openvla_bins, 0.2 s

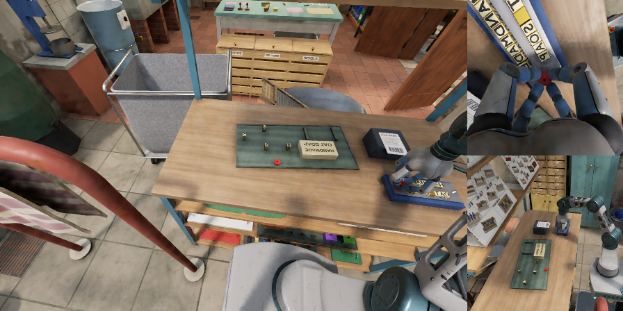R 594 91 672, 0 61 79, -99 10 -8, 20, tips 0 -23 157, 22 0 157, 0 16 157, -16 0 157. Base. Camera 652, 0 -61 -79

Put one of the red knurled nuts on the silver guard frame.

127 127 127 128 128 128 8 128 128 128 127 128 128 128 128 128 129 128 128 128 128 128
